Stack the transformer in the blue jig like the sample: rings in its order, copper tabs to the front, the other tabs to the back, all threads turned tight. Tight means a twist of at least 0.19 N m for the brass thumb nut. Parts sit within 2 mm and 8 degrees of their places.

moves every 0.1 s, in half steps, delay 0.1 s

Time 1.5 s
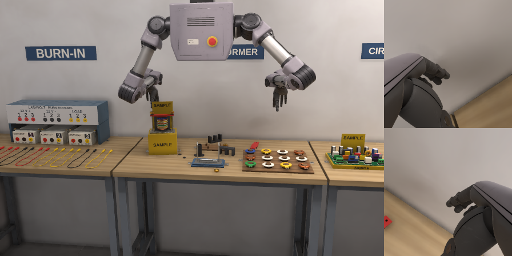C515 R621611780500600500514500599096t515488623i526605624m505606625r484606622l460602603e625555674 L442611816500600500486500401096t515512623i526395624m505394625r484394622l460398603e423575713

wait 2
Rr501490501l500498501
Rr504458494l505476507
Rr505437467l511447495
Rr503450447l512441467
Rr501479455l507463454
Rl501491467
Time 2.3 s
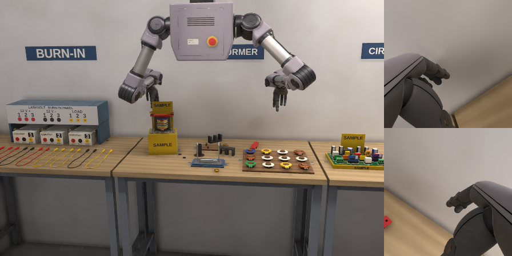C515 R621611780500600500514500599096t515488623i526605624m505606625r489542590l472547596e625555674 L442611816500600500486500401096t515512623i526395624m505394625r484394622l460398603e423575713

Rr500501493l499502485
Rl500501494
R500496500t500503501i500497501m500496500 L497494499499500503500
R499492498t500507501i499493501m500493500 L494484499496500505500
R488504486500492500500t500510501i499490501m500490500l500500499 L487464499495502511500
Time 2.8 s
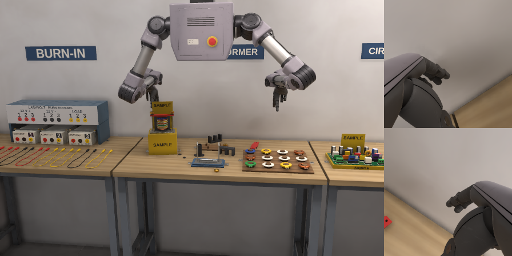C515 R621611780500600500514500599096t515488623i526605624m505606625r489540567l473538561e625554674 L441611816500600500486500401096t515512623i526395624m505394625r484394622l460398603e422575714

R469528468500480500500t500511500i499490500m500490500 L478444500492504517500
R448560443500464500500t500510500i499491500m500489500 L471430495490502521500
R428586423500450500500t500510500i499490500m500489500 L470420494489500524500
R426598420500450500500t500510500i499490500m500489500 L470422491489500524500
R441598436501460502500t500511500i499490500m500489500 L470428491493500522500
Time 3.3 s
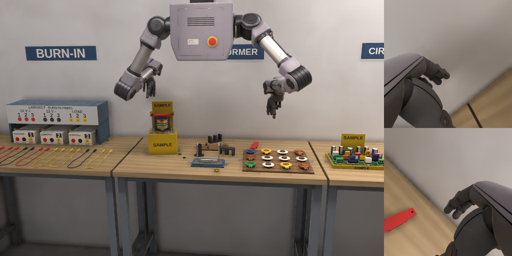C515 R610622768501600500488500599069t515505624i524588626m505589625r489540566l473538559e615556665 L435595815483598493486490402096t515512623i526395624m505394625r484394622l460398603e416572722

R461586459501474502500t500505500i499495500m500494500 L477442494495498518500
R483560482t500509499i500497499m500496499r500500499l500500499 L487464494495498511500
R498536497498496501500t500499500i500498500m500499500l500499500 L495480496499500506500
R500514500t500502500i500496500m500497500l500500501 L496494498499500503500
Rt500502500i500498500m500499500l500500501
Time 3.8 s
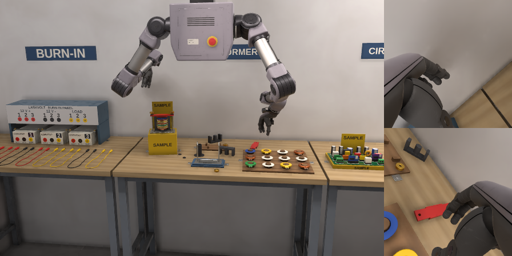C515 R601641758500600501468499595047t515516624i523579625m505578625r489540566l473538559e600563662 L429582813471595488488484402096t515512623i526395624m505394625r484394622l460398603e411569730

Rt501517498i499493499m500493499r500500498l500501498
Rt500501500i500499500m500499500r500500501l500500499
Rt500502500i500498500m500498500r500500501 B500500503
Rt499494501i500502500m500502501l500500501 B500500511
Rl500500501 B499500521
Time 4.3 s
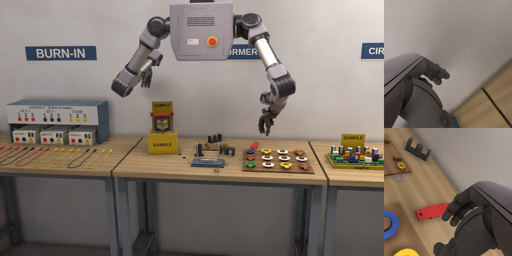C515 R601642758500600500467500594038t515522624i523574625m505574625r489540566l473538559e601563662 L429582813470595488489484402096t515512623i526395624m505394625r484394622l460398603e411570729

B499500532
L500500500 B499501541
Rt500499500 B499501551
B499501558
B498500564
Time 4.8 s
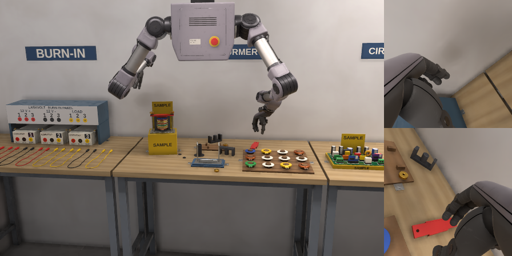C515 R593642769500600500455500589041t515519624i523575625m505575626r489540566l473538560e606563674 L415582800472595484502484401096t515512623i526395624m505394625r484394622l460398603e409570715

B498500570
B498500576
B498501577
B498501578
B498501578
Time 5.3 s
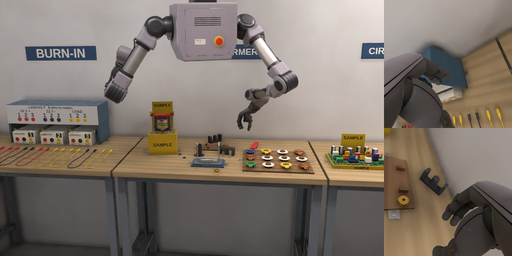C515 R574642787500600500433500574042t515518624i523575625m505575626r489540566l473538560e612563699 L395582769478595477528484405096t515512623i526395624m505394625r484394622l460398603e411570685

B498500578
B499500574
B499501569
B499501561
B498501555
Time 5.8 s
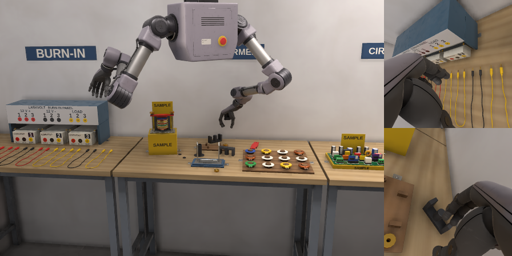C515 R550642800500600500414500552042t515518624i523575625m505575626r489540566l473538560e611563726 L382582732485595472554484417096t515512623i526395624m505394625r484394622l460398603e422570656

B498500546
B499500538
B500500528
B500501518
hold
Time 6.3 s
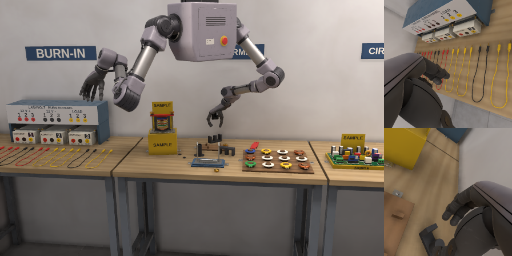C515 R534642804500600500407500537042t515518624i523575625m505575626r489540566l473538560e606563741 L380582709490595469567484427096t515512623i526395624m505394625r484394622l460398603e432570641

hold
hold
hold
hold
R505496518
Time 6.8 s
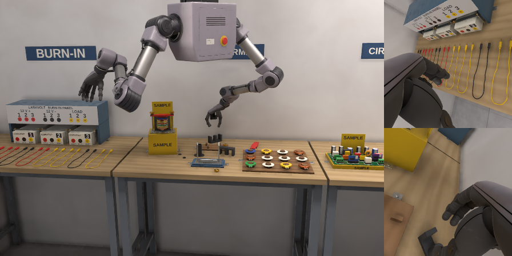C515 R532642804500600500407500536042t515518624i523575625m505575626r489540566l473538560e606563742 L380582707490595469568484428096t515512623i526395624m505394625r484394622l460398603e433570641

R508500538
R508528538
R505560523
R501566509
R499552503
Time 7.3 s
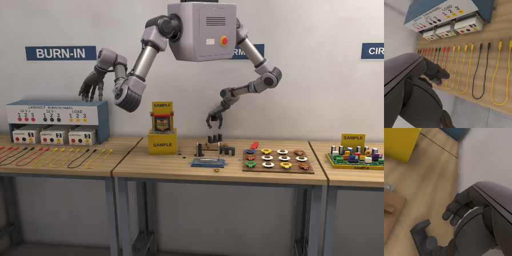C515 R534648811500600500407500536042t515518624i523575625m505575626r489540566l473538560e604565748 L380582707490595469568484428096t515512623i526395624m505394625r484394622l460398603e433570641

R500528500
R500510500
hold
hold
R500516500502502499500t500502500i500499500m500498500
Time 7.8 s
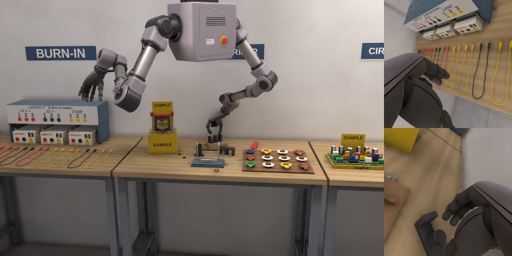C515 R534656811500600500407500536042t515518624i523575625m505575626r489540566l473538560e599569748 L380582707490595469568484428096t515512623i526395624m505394625r484394622l460398603e433570641

R502532499t500505500i500496500m500494500
R500528500t500509500i499492500m500491500
R501514502t500511500i499490500m500490500
Rt500511500i499489500m500489500
Rt500506500i499493500m500494500
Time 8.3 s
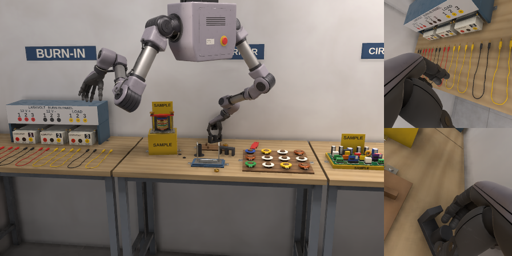C515 R534661812500600500407500537029t515525624i522569625m505568626r489540566l473538560e596571747 L380582707490595469568484428096t515512623i526395624m505394625r484394622l460398603e433570641

Rt500498500i500498500
Rt501511496i500496498m500494497r500500499l500500499
Rt503523491i499491496m500489494r500500497l500500497
Rt504532487i499486495m500485492
Rt504529488r500500497l500500497
Rt503529488i499486495r500500497l500500498
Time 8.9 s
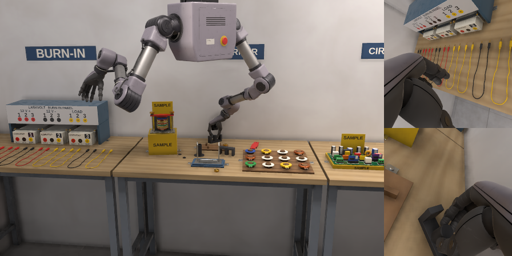C515 R534661811500600500407500537016t515531624i522562625m505561625r489540563l473538557e596571747 L380582707490595469568484428096t515512623i526395624m505394625r484394622l460398603e433570641

Rl500500498
R498496501r500500497l500500498
R498476501
R500450500r500501497l500501498
R500420500500504500500
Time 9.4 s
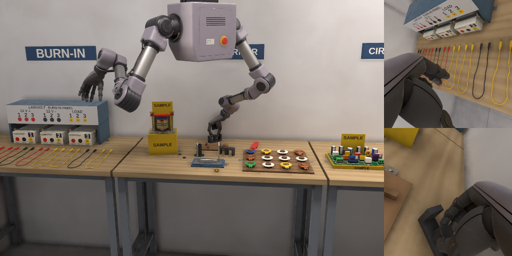C515 R534659811500600500407500537015t514531624i522562625m505561625r489540559l473538554e597570747 L380582707490595469568484428096t515512623i526395624m505394625r484394622l460398603e433570641

R493394497500512500500
R483386489500532500500r500501498l500501498
R472392483500550500500
R467404479500558500500
R470420484500556500500
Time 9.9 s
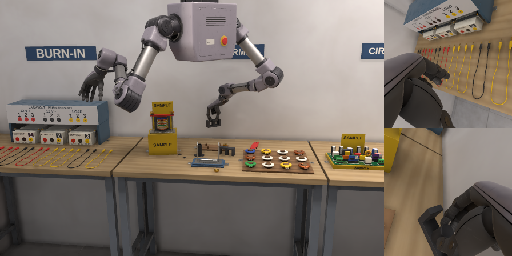C515 R531633809500600500417500556015t514531624i522562625m505561625r488542556l472539551e605563740 L380582707490595469568484428096t515512623i526395624m505394625r484394622l460398603e433570640

R481458489500538500500
R489492495500520500500
R496506498500508500500
hold
hold
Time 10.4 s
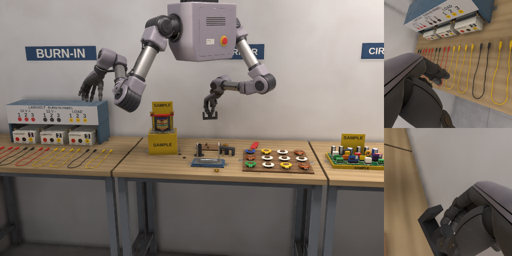C515 R526623806500600500438500579015t514531624i522562625m505561625r488542556l472539551e592569724 L380582707490595469568484428096t515512623i526395624m505394625r484394622l460398603e433570641

hold
B498500502
B493501507
B486502514
B479503522
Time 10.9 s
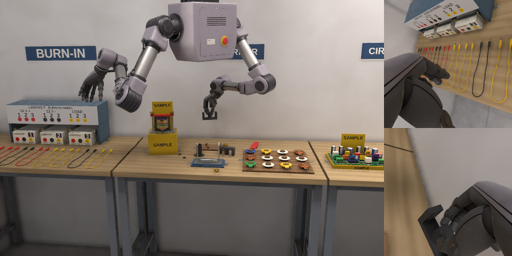C515 R526623805500600500437500578015t514531624i522562625m505561625r488542556l472539551e592569724 L381582704491595469569484429096t515512623i526395624m505394625r484394622l460398603e434570639

B472503530
R500500500 B465504537
B458505544
B451505551
B446505556
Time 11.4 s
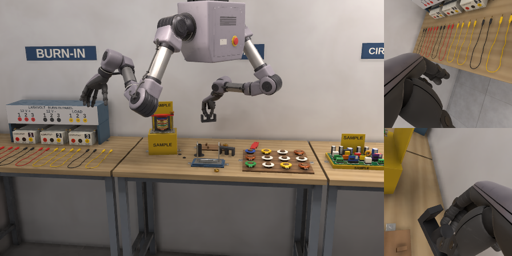C515 R523624791500600500427500568015t514531624i522562625m505561625r488542556l472539551e599569720 L394582671495595468578484439096t515512623i526395624m505394625r484394622l460398603e453570616

B444505559
B440505563
B435505568
B432506571
B432506572
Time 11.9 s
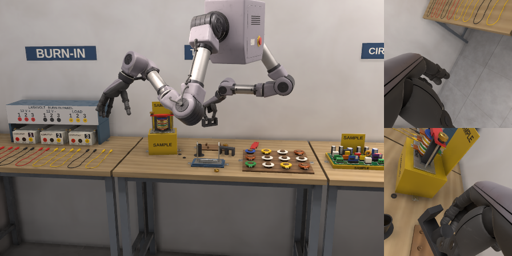C515 R525624765501600500413500549015t514531624i522562625m505561625r488542556l472539551e615569715 L429582617503595468590484460096t515512623i526395624m505394625r484394622l460398603e497570579

B429506575
B429505575
B429505574
B431505572
B434506569
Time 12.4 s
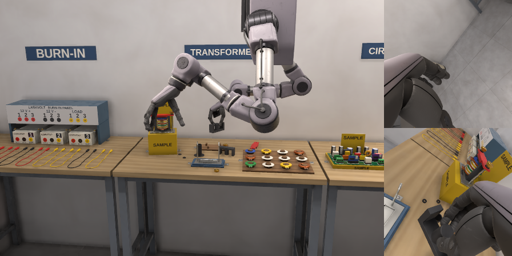C515 R534624737500600501403500522015t514531624i522562625m505561625r488542556l472539551e634569714 L483582568512595470598484487096t515512623i526395624m505394625r484394622l460398603e560570551

B437506566
Rt505528489i499485495r500501500l500501500 B439505565
B443505560
B449505553
B454505548
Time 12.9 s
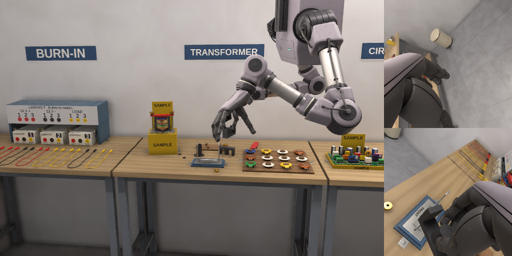C515 R548624716500600501400500498015t515531624i522563625m505561625r488543556l472540551e652569717 L540582540519595474598484511096t515512623i526395624m505394625r484394622l460398603e620570541

B460504543
B467503535
B474503527
B480503521
B488502513
